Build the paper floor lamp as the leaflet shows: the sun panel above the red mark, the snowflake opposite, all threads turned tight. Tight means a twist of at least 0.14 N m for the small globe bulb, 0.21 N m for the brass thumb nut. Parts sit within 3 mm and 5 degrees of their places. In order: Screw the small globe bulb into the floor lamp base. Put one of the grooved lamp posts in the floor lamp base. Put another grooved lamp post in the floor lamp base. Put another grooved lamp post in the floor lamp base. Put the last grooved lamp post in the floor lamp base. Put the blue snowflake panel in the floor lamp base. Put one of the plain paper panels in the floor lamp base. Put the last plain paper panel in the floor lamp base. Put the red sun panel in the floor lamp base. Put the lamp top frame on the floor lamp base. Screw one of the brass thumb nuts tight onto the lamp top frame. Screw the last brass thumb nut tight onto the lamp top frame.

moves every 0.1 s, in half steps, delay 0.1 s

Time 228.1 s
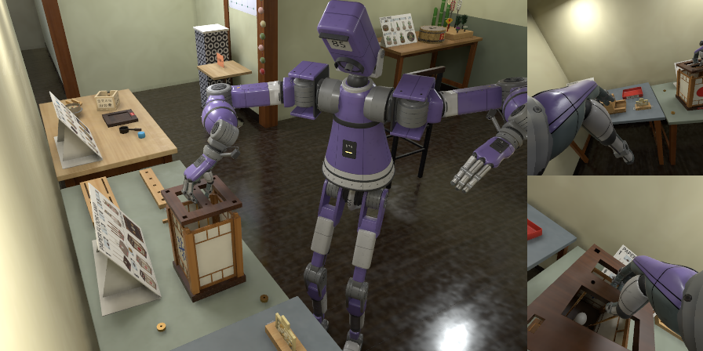C530 R446689543500600499412499452026t515526624i524567625m506567625r490542556e458639631 L632649502459591504564526572096t515512623i521394624m504394625r487393622e697620583

hold
hold
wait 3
R500504500
R500508500
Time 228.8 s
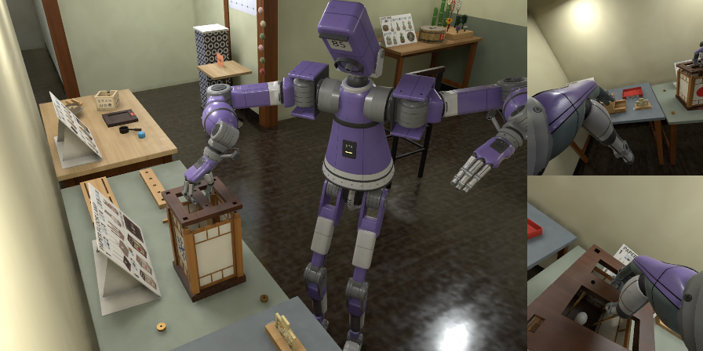C530 R447689543499600499412499452026t515526624i524567625m506567625r490542556e458639631 L632649502458591505564526572096t515512623i521394624m504394625r487393622e697620583

R500512500
R500510500499502498500
R500506500
R500500500500500500500
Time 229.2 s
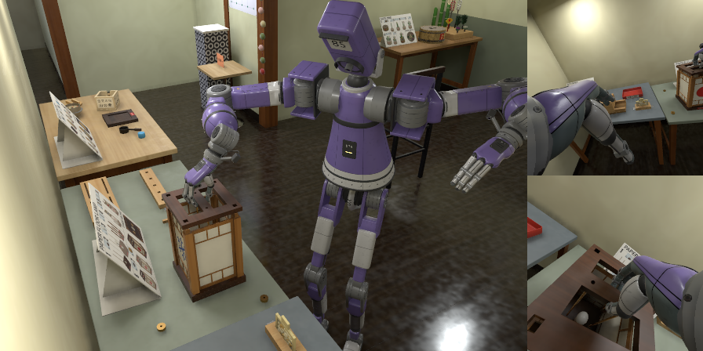C530 R447692543500600499412499452026t515526624i524567625m506567625r490542556e458639631 L632649502458591505564526572096t515512623i521394624m504394625r487393622e697620583

hold
hold
hold
R500504500
R500510500
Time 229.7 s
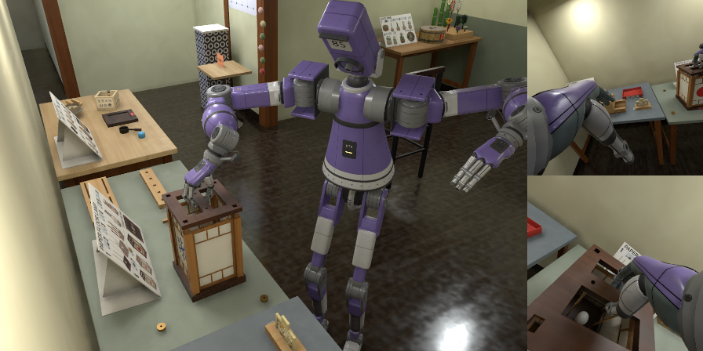C530 R446692543500600499412499452026t515526624i524567625m506567625r490542556e458640631 L632649502458591505564526572096t515512623i521394624m504394625r487393622e697620583

R501514502
R501512502
R500514500
R500514500
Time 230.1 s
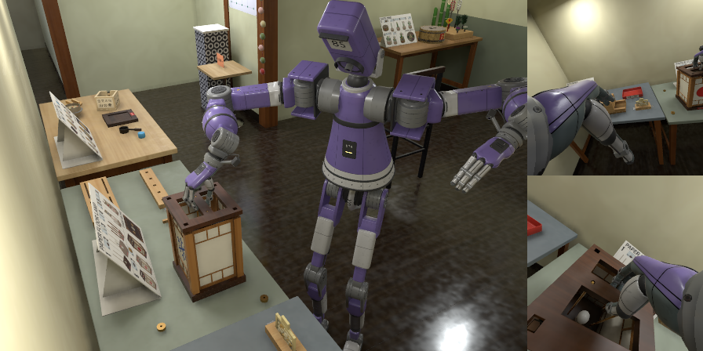C530 R446696543500600499412499452026t515526624i524567625m506568625r490542556e458641631 L632649502458591505564526572096t515512623i521394624m504394625r487393622e697620583

R500516500
R500514500501498502500
R500508500
R502502499500500500500
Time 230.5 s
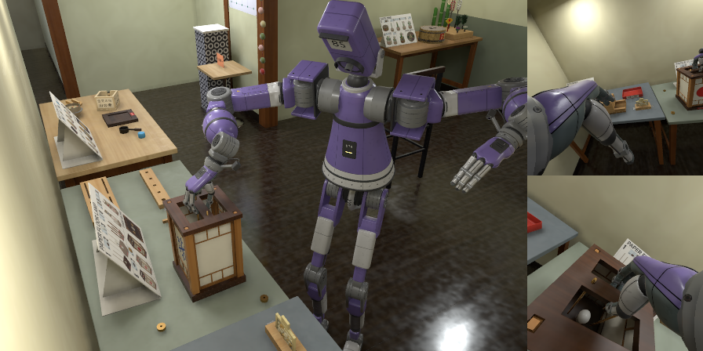C530 R446699543499600499413499452026t515526624i524567625m506567625r490542556e458642631 L632649502458591505564526572096t515512623i521394624m504394625r487393622e697620583

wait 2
Rt503521494i499488497m500490497r500501500
R501500502t501507498i500496499m500497499
Rt500499500i500501500m500501500r500499500
R500500500t500499500i500501500r500499500
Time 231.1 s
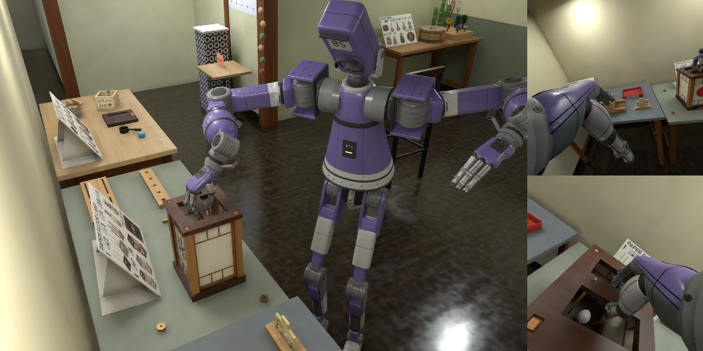C530 R447698544500600499412499452027t515525624i524568625m506568625r490543556e458642631 L632649502458591505564526572096t515512623i521394624m504394625r487393622e697620583

Rt500499500i500502500m500502500
R500496500m500501500
R500478500t500496500i500504500m500504500
R502458499r500499502
